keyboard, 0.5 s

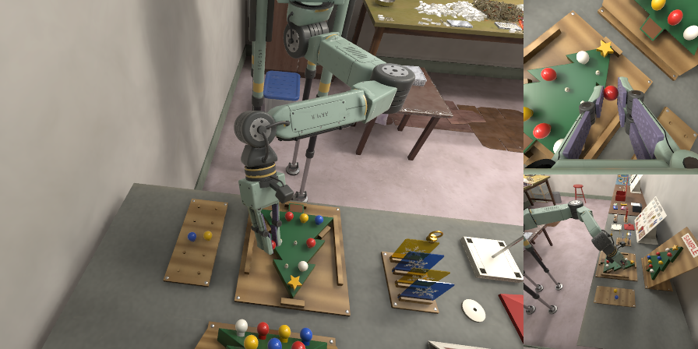R 39 539 289, 17 84 -52, -82 -18 -54, 19. Camera 1392, 3 74 67, 100 -4 0

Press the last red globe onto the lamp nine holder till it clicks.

> d32 f16 s22 q5 x19
